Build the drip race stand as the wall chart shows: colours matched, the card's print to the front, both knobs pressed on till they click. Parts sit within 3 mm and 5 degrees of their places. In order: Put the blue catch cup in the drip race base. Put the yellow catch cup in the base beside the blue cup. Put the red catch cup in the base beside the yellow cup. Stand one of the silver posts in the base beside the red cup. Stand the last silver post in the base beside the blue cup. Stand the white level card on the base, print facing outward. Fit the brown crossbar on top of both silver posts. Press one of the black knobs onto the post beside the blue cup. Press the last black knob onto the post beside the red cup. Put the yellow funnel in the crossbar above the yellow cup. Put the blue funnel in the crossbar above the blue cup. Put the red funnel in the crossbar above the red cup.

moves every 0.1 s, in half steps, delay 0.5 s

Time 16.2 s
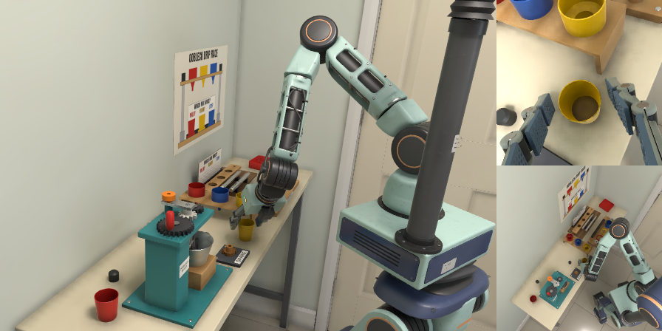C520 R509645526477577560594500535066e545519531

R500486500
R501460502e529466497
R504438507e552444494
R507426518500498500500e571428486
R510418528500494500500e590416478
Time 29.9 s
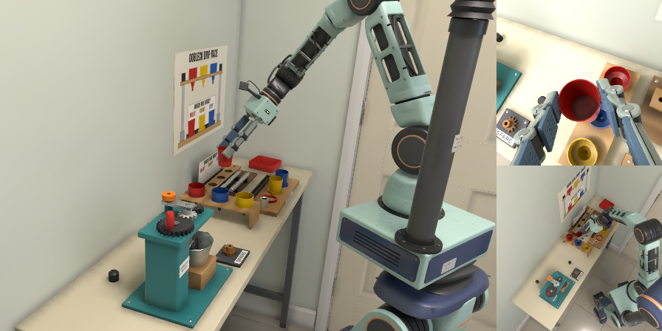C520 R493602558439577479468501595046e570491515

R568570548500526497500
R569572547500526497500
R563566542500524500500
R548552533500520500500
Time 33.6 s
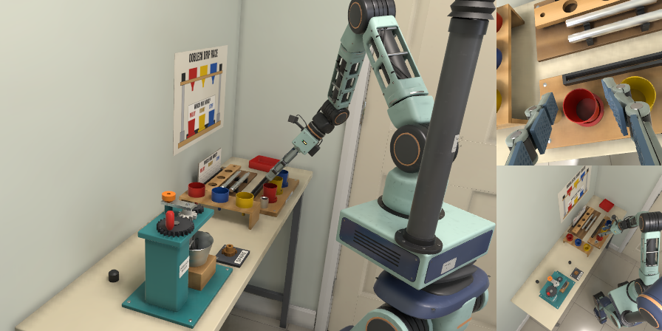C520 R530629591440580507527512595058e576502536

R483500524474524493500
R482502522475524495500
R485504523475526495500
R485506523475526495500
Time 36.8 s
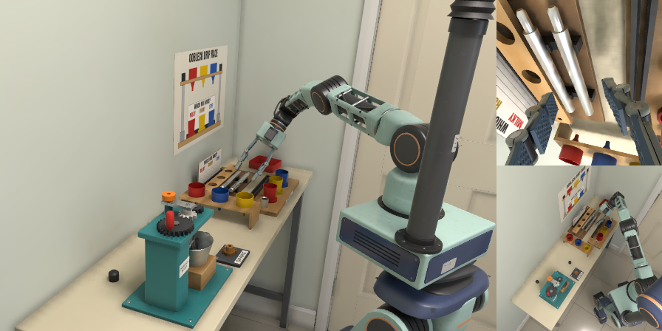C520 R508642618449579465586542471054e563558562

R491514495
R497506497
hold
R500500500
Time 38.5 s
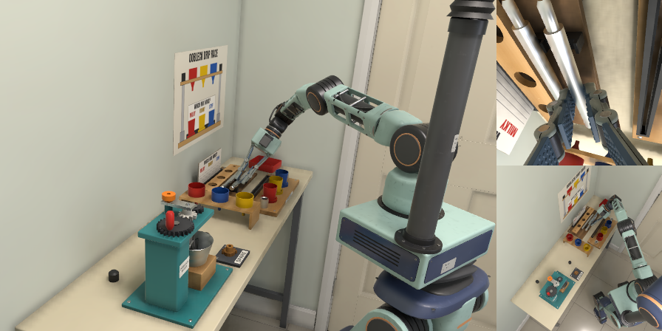C520 R505645615448578465585543471015e560558561

R514478476526478513500
R514480476524478514500
R515482475524478514500
R515482475526478513500
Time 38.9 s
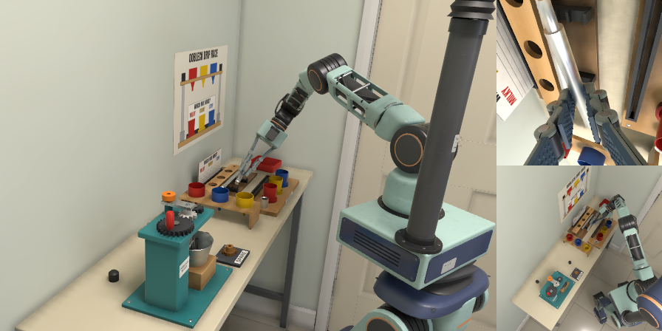C520 R508637611446579470584553487015e558543556

R513482474526478513500
R513482474524478514500
R514484476524476514500
R515484477524478514500
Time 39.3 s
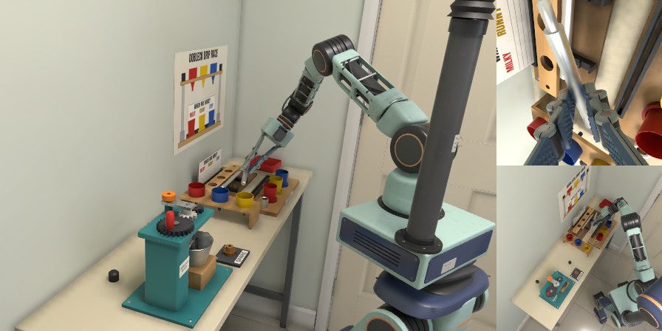C520 R511632605442578477577562515015e560527549

R514484476524478514500
R514482476524478514500
R514482476526478513500
R512486477524478514500
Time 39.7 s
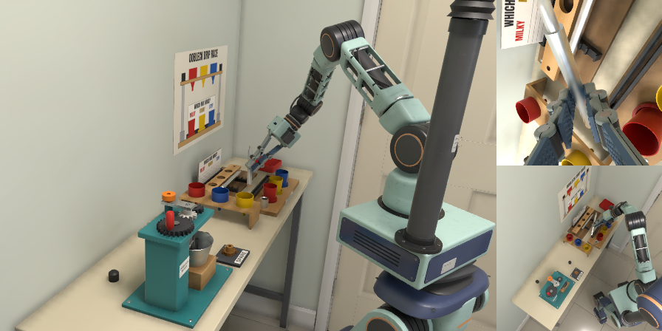C520 R514628599437576482566564540015e564518545

R511486476525478515500
R514486476525478515500
R514488476524478514500
R514490476524478514500
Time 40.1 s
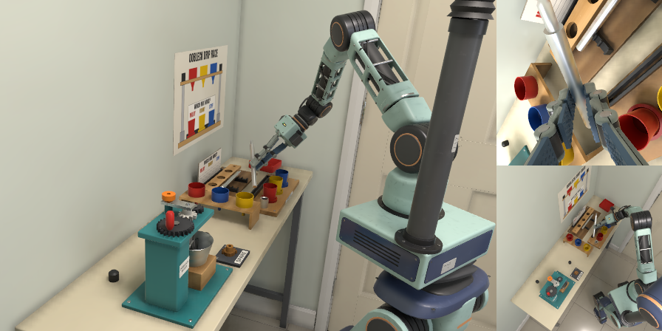C520 R517624594432572486551560562015e569511542

R512490477524478514500
R512490477526478513500
R514492476527478514500
R513496474525478515500
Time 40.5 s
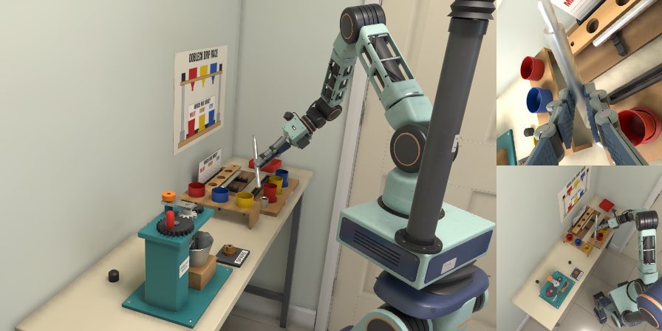C520 R520622589427567488535552578015e573508541

R512498477524478514500
R512500480524478514500
R512502477525478515500
R511508478524478514500
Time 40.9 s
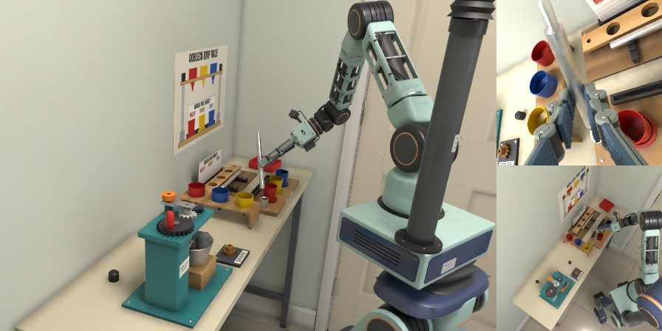C520 R523620583422561488514536592015e579505541

R511512478524478514500
R510514484522482511500
R507512486515488509500
R502506493508492504500
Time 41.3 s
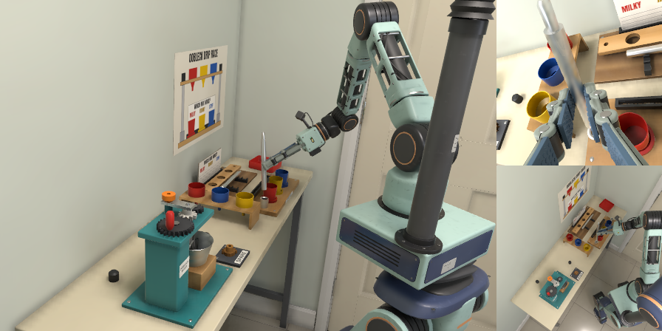C520 R525620579417554486495518598015e582506543

hold
hold
R500506500
R500512500503500500500
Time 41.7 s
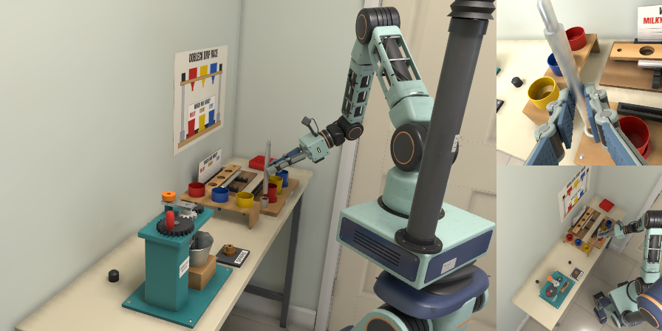C520 R527622575415550483482503598015e584509546

R500512500
R500510500
R501514502
R501520502
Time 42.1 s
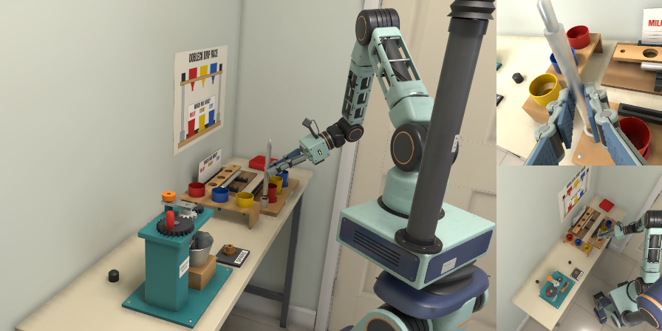C520 R527623574415550482480500598015e584509547

R500530500
R500536500
R500530500
R500518500
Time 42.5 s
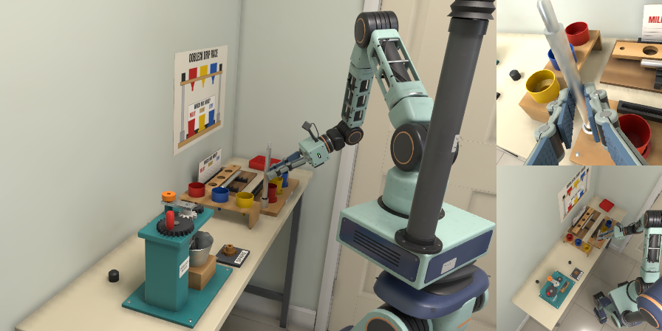C520 R527626574415550483480499598015e584512549

hold
hold
R500502500500500497513
hold
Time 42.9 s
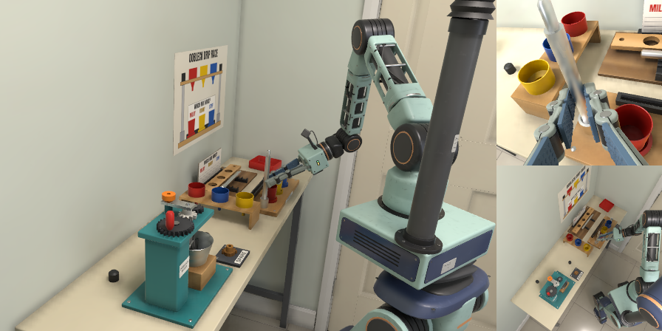C520 R527633575415550483480499598015e584517553

hold
hold
hold
hold
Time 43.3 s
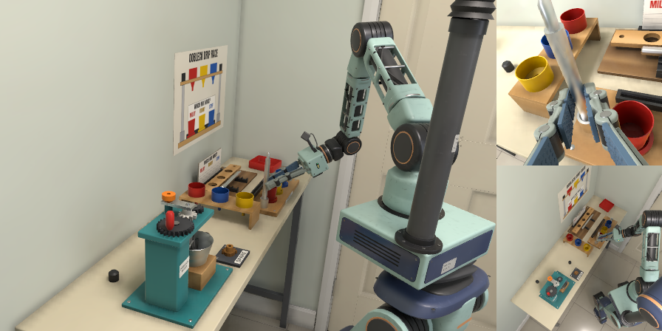C520 R527633575415550483480499598015e584518553

R522488505
R541476513497502500500
R540476524489508496500
R523484531481514492500
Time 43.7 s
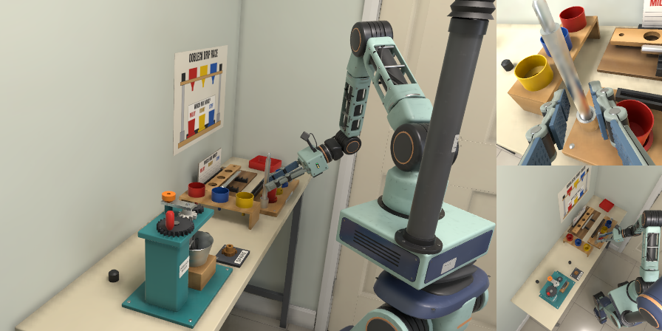C520 R527634575415551483480499598028e583517553

R508492535476518489500
R502498537473520489500
R498500538471522487500
R494502536471522487500
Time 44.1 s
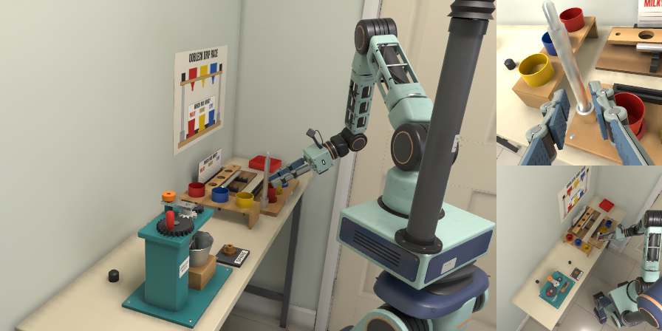C520 R533630577415551483481501598028e586515552

R489502534473522489500
R487506531473520489500
R483506530471522487500
R481508531471522487500
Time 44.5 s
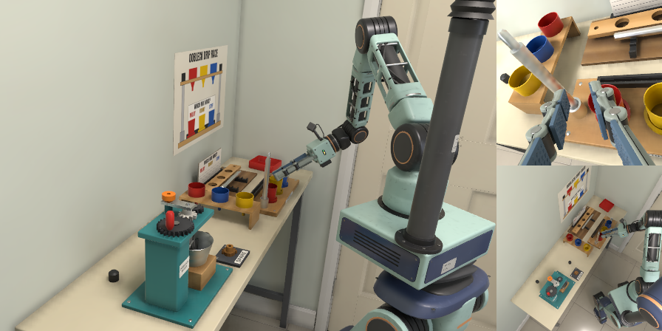C520 R535629584418555485496521598028e585514552

R480508529473522489500
R480508529473522489500
R477506526473522486500
R477508526473522486500
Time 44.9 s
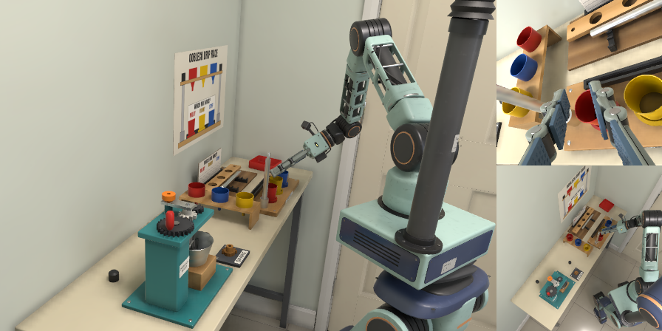C520 R532630593421560485516544589028e581517552

R477508526473520489500
R477510526473522489500
R475510526473522489500
R473510524471522487500
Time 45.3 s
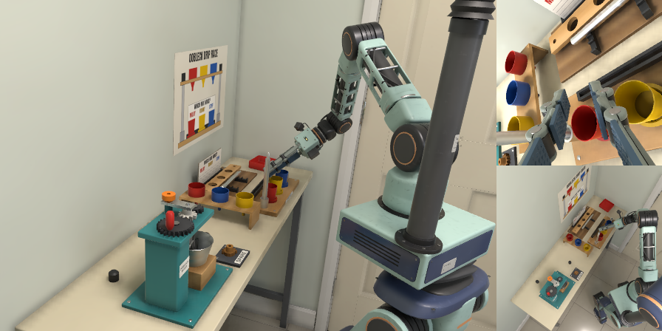C520 R527631599425564485535559573028e576520553

R475510526471522487500
R475510526473522489500
R473510524473522489500
R475510526471522487500
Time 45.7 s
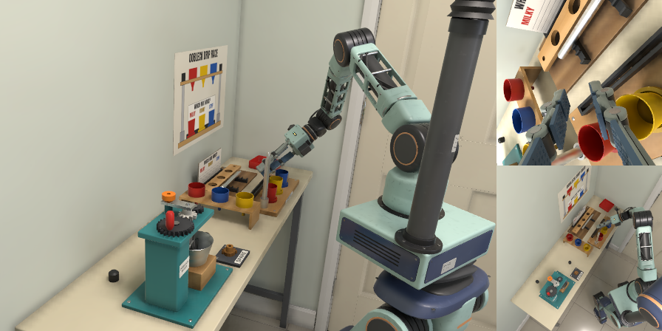C520 R522633605428567482551568553028e572525554

R473510524473520489500
R473510524474522487500
R473510524474522487500
R473510524473522489500
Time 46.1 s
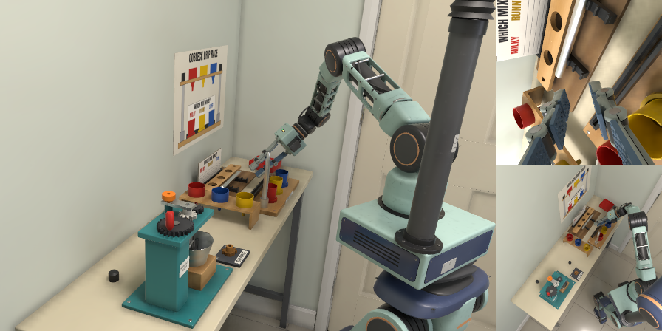C520 R516636610431570479564572528028e568532556

R475510523473522489500
R475510523473520489500
R478508521477518491500
R484508515484514493500
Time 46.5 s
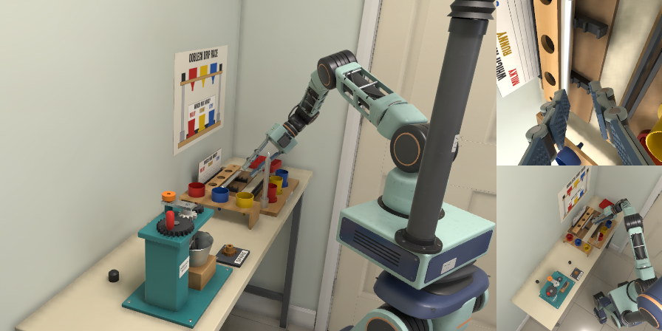C520 R511637615434571475573569505028e565540558

R491502508492508496500
hold
hold
hold
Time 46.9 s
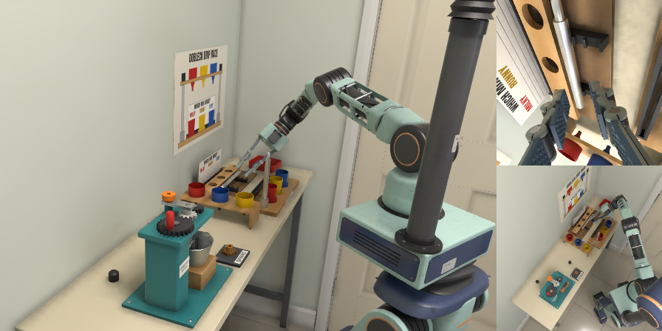C520 R506640620437572470578560481028e564552562

hold
R486514496500500503494
R474526490
R470532486501500502500
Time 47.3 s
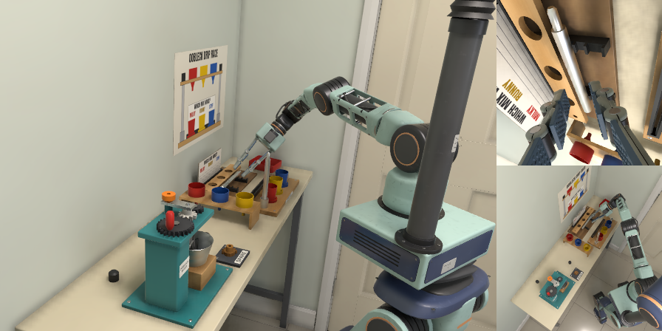C520 R504640621437571469578557473028e565559563

R474528487
R481522490
R488514495
hold
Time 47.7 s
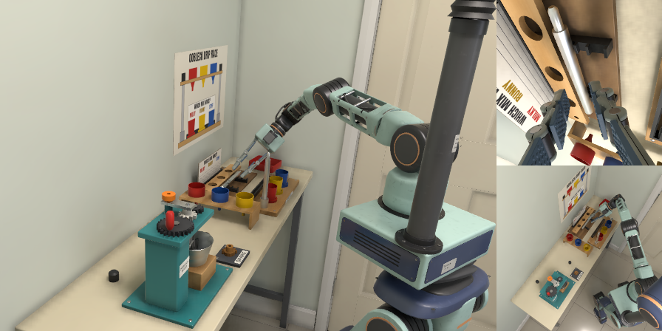C520 R501643620437571468577558473022e565561563

hold
R500500500
hold
R500500500500500500478
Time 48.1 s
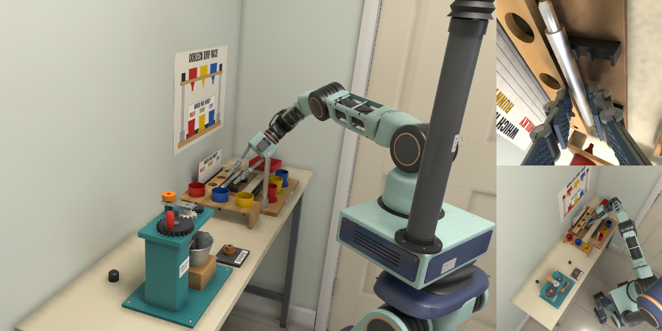C520 R497648618436571469577558474022e562563562

hold
hold
hold
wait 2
R500496500
